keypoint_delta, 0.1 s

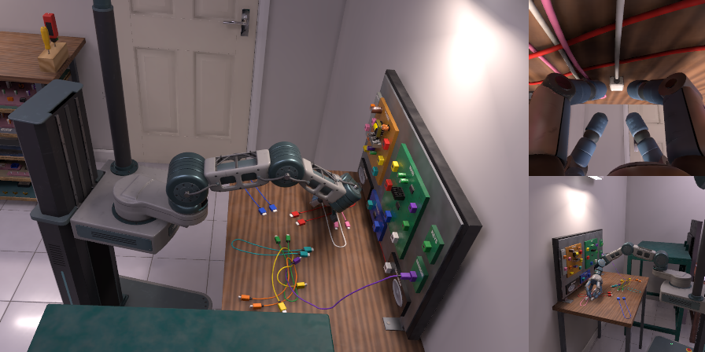R 304 1030 1224, -9 68 72, -76 -52 40, 41, tips 0 -30 157, 30 0 157, 0 30 158, -30 0 158. Base. Camera 1068, 6 62 78, 100 -9 0

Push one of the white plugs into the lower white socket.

R499507501505502498498498502i500500500m500501500r500500500 B500500500
